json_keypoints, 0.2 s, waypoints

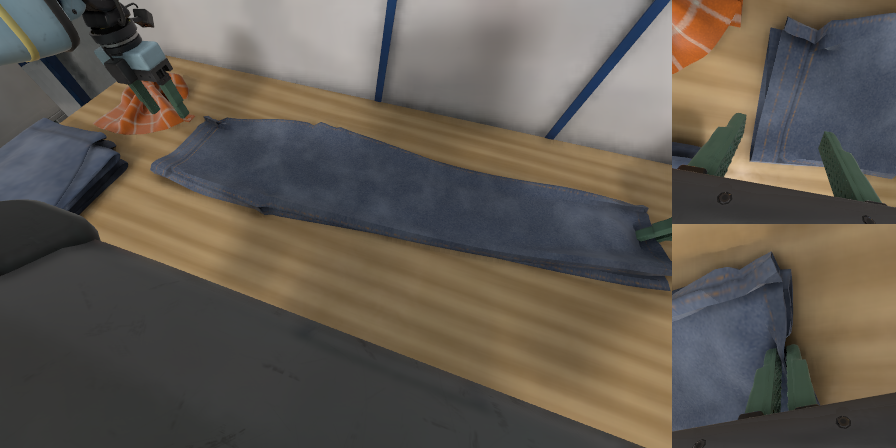R 629 -441 819, 4 27 -96, 1 -96 -27, 8. L 547 530 909, 0 -12 -99, 0 -99 12, 70. Base. Head 20 58. Camera 186 24 1274, 50 18 -85, 34 -94 0
{"right": {"points": [624.7, -473.9, 934.9, 629.3, -428.2, 823.2, 629.6, -454.7, 815.8]}, "left": {"points": [546.4, 544.9, 1028.4, 546.7, 485.5, 914.7, 546.6, 575.2, 903.8]}, "base": [0.0, 0.0, 0.000], "head": [0.349, 1.012]}

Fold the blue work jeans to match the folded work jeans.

{"right": {"points": [625.2, -473.6, 932.1, 629.4, -427.9, 820.4, 629.7, -454.8, 812.9]}, "left": {"points": [546.8, 544.7, 1028.1, 547.1, 485.3, 914.4, 547.0, 575.1, 903.6]}, "base": [-0.1, 0.1, 0.000], "head": [0.347, 1.010]}
